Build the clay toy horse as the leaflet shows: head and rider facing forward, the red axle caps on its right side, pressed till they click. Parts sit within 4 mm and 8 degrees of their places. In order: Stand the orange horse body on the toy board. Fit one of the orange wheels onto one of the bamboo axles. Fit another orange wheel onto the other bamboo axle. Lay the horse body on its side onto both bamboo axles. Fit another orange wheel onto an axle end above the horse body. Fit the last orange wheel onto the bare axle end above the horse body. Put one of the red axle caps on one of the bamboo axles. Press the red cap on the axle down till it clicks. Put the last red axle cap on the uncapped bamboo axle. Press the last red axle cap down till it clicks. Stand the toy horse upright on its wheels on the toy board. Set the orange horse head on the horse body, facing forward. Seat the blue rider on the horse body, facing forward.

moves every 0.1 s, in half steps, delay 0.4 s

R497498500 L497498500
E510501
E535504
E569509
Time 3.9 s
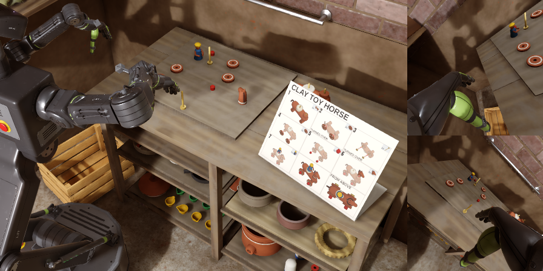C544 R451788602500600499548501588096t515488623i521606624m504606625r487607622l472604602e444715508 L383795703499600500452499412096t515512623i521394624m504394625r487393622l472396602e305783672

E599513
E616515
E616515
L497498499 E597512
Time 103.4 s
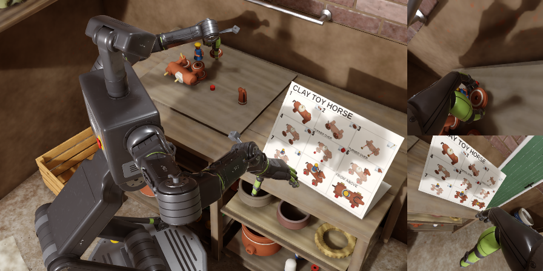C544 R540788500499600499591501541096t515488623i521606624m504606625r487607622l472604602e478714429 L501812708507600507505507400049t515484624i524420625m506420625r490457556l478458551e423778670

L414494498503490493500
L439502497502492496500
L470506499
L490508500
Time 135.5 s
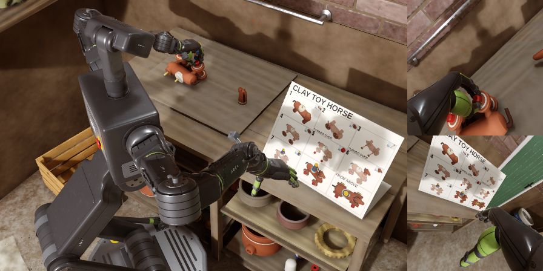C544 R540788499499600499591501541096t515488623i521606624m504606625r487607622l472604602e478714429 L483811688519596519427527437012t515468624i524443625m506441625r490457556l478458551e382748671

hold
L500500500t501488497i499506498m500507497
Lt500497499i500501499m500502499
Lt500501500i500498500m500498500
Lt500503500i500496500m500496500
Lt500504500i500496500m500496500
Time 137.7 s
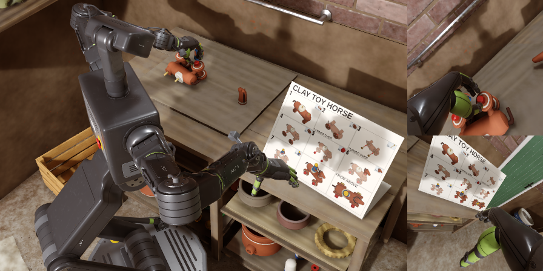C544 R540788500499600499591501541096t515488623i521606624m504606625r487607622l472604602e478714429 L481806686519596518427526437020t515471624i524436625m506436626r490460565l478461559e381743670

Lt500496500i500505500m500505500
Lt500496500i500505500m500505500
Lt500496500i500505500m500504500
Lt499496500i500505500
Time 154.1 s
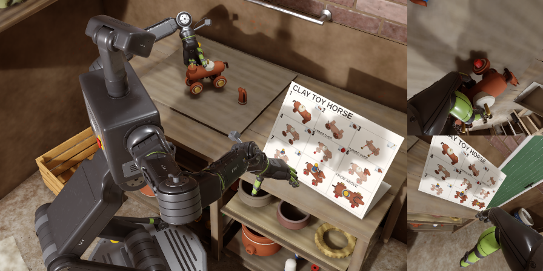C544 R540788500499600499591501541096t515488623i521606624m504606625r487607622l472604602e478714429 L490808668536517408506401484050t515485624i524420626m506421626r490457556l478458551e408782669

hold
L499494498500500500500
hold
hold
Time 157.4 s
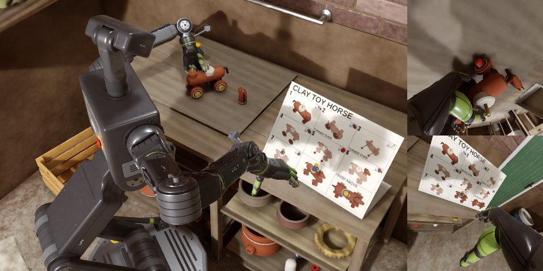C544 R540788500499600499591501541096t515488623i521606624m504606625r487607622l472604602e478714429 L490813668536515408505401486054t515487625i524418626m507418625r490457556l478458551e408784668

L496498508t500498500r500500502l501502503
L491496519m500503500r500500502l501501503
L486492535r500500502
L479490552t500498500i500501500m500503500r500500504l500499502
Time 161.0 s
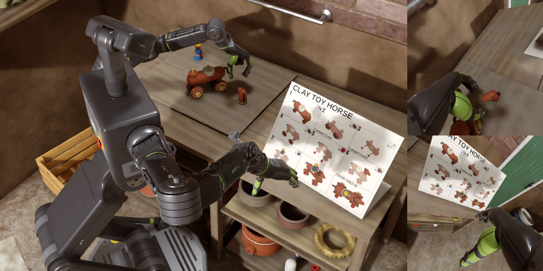C544 R540788500499600499591501541096t515488623i521606624m504606625r487607622l472604602e478714429 L525805657492598484408487464044t515483625i524424625m506424625r490460566l479461559e434778667

L499510496
L497504500500500500500
L498498501
hold
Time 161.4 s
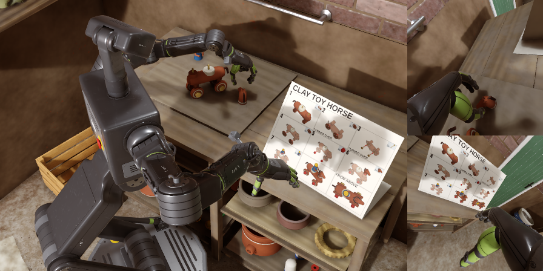C544 R541788500499600499591501541096t515488623i521606624m504606625r487607622l472604602e478714429 L528808649499600499403498478044t515483625i524424625m506424625r490460566l479461559e435781666

hold
hold
hold
hold
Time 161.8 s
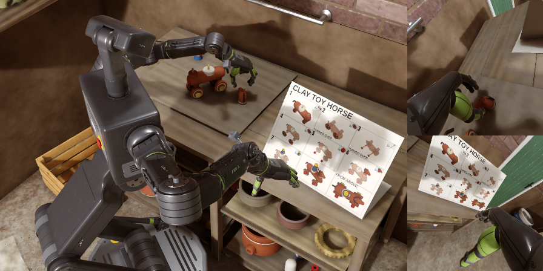C544 R541788500499600499591501541096t515488623i521606624m504606625r487607622l472604602e478714429 L528809649499600500402499478044t515483625i524424625m506424625r490460566l479461559e434782666

L497500502
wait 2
L498506501
L498514501
L498528501
L498538501
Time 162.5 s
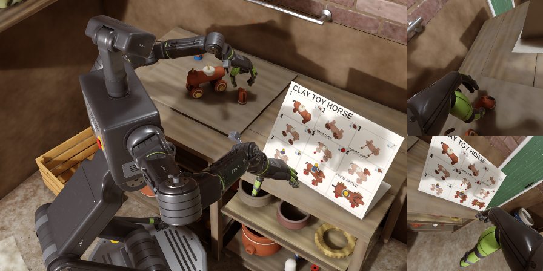C544 R541788500499600499591501541096t515488623i521606624m504606625r487607622l472604602e478714429 L528810649499600500402499478044t515483625i524424625m506424625r490460566l479461559e434782666

L500542500
L500540500
L497530500
L497518500
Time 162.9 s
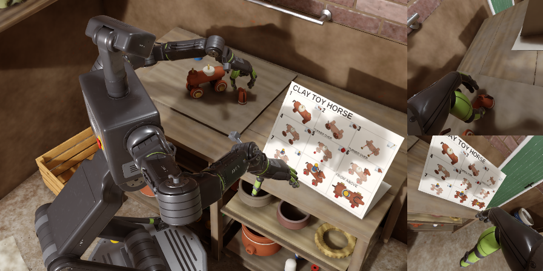C544 R541788500499600499591501541096t515488623i521606624m504606625r487607622l472604602e478714429 L528814649499600500402499478044t515483625i524424625m506424625r490460566l479461559e433783666

L498508501
hold
hold
Lt500495500i500505500m500505500
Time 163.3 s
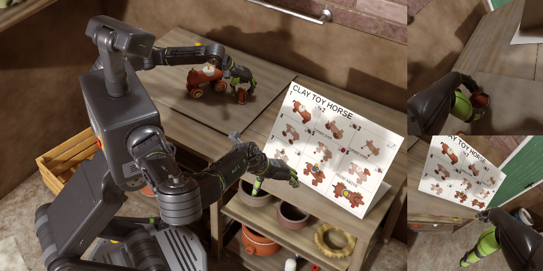C544 R541788500499600499591501541096t515488623i521606624m504606625r487607622l472604602e478714429 L528822649499600500402499478044t515483625i524424625m506424625r490460566l479461559e432786664

hold
Lt500499500i499500500m501500500
Lt501491498i499503499m500503499r500500499
Lt500499500i500500501m500500501r499500500
Lt500493499i500504500m500504500r500500499l500500499
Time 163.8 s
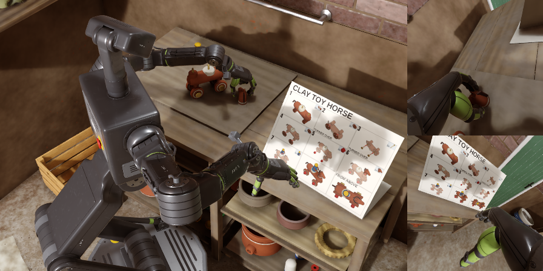C544 R541788500499600499591501541096t515488623i521606624m504606625r487607622l472604602e478714429 L528823649499600500402499478040t515481625i524426625m506426625r490460566l479461559e432787664

Lt501488497i500507499m500507498r500500497l500500497
Lt500502501i500500499m500501500r500500501l500500501
Lt500506501i500498500m500498500r500500501l500500501
Lt499507501m500497501
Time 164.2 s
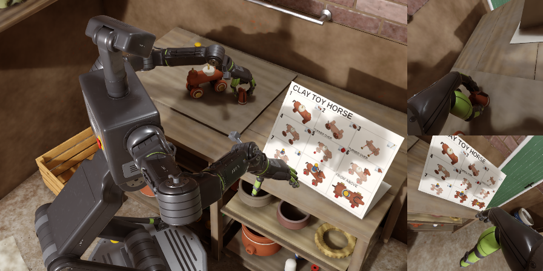C544 R541788500499600499591501541096t515488623i521606624m504606625r487607622l472604602e478714429 L528823649499600500402499478033t515476624i523428625m506428625r490460566l479461559e432787664

hold
Lt500493500i500505500m500506500
Lt500497500i500501500m500501500
Lt501491499i500503500m500504499r500500499l501500499
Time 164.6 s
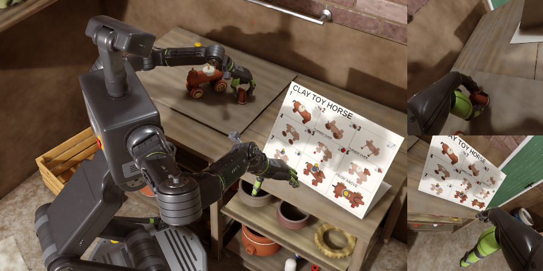C544 R541788500499600499591501541096t515488623i521606624m504606625r487607622l472604602e478714429 L528823649499600500402499478032t515476624i523429625m506430625r490460566l478461559e432787664

Lt500495500i500499500m500501500r500500501l501500500
Lt500496500m499500500
Lt500495498i500503499m500503499r500500499
Lt501488496i499507498m500507497r500500497l500500498
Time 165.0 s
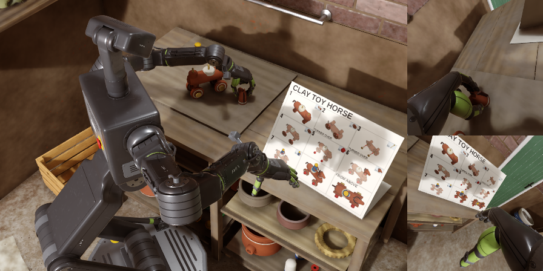C544 R541788500499600499591501541096t515488623i521606624m504606625r487607622l472604602e478714429 L528823649499600500402499478028t515474624i523431625m507431625r490460566l478461559e432787664

Lt502482494i499510498m500510497
Lr500500497l501500497
Lr500500497
Ll501500498
Lr500500497l500500498
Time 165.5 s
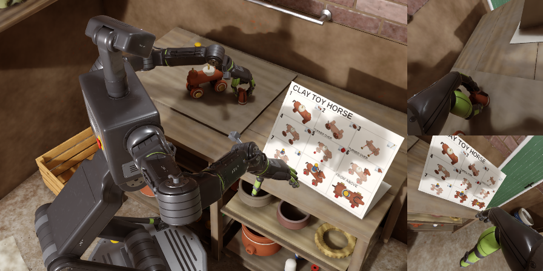C544 R540788500499600499591501541096t515488623i521606624m504606625r487607622l472604602e478714429 L528823649499600500402499478025t515471624i524431625m506432625r490460565l479461559e432787664

Ll500500498
L497496500
L497488500r500499497l500499498
L497476500
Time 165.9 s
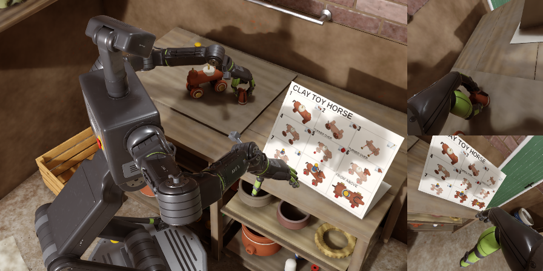C544 R541788500499600499591501541096t515488623i521606624m504606625r487607622l472604602e478714429 L528823649499600500402499478023t515471624i524432625m506433625r490460561l479460555e432787664

L493464500500494500500
L487456502500484500500t501483495r499499499l500499499
L480458502499474498500
L474464504500468500500
L469468505500466500500r500499499l500499499e497488507
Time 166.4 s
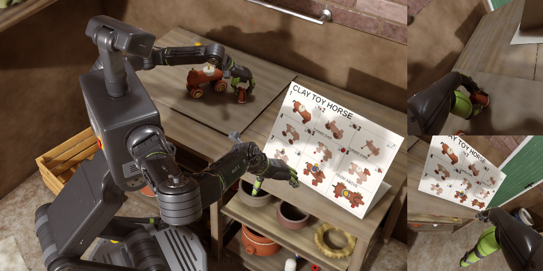C544 R541788500499600499591501541096t515488623i521606624m504606625r487607622l472604602e478714429 L528821649499600500402499478023t515471624i524432625m506433625r490459558l479460553e432786665

L469466505500464500500
L468468503500462500500
L470468502500464500500
L471468504501464502500
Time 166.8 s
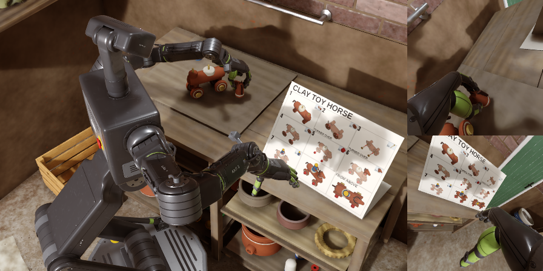C544 R541788500499600499591501541096t515488623i521606624m504606625r487607622l472604602e478714429 L524813650500600500408500462023t515471624i524432625m506433625r490459557l478459552e432784666

L471468504501464502500
L471468504498464501500
L469468505498464501500e515480504
L467470506500464500500e508466511
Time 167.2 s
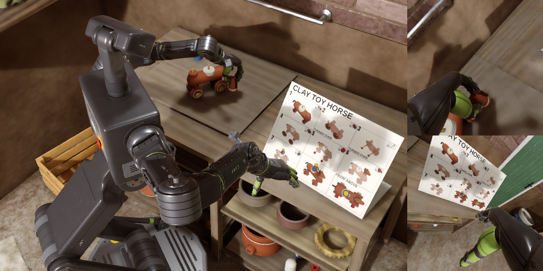C544 R540788500499600499591501541096t515488623i521606624m504606625r487607622l472604602e478714429 L517806651501600500422501437023t515471624i524432625m506433625r490458556l478458551e432782666

L466472507501464502500e502446520
L463474510500464503500e494418529
L459478515498464501500e484406529
L456480517500462500500e476410525
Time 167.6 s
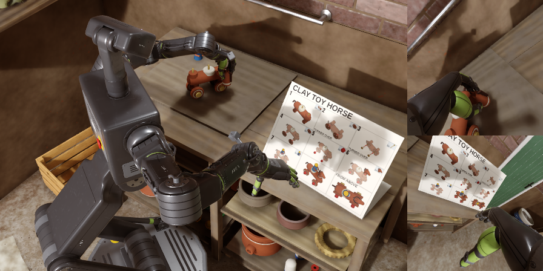C544 R541788500499600499591501541096t515488623i521606624m504606625r487607622l472604602e478714429 L511799652500600500442500418023t515471624i524432625m506433625r490458556l478458551e435780666

L455480516500462500500e482416516
Re497504500 L456480517498464501500e478422511
L454480518498464501500e479432505
L456478517500462500500e478436504
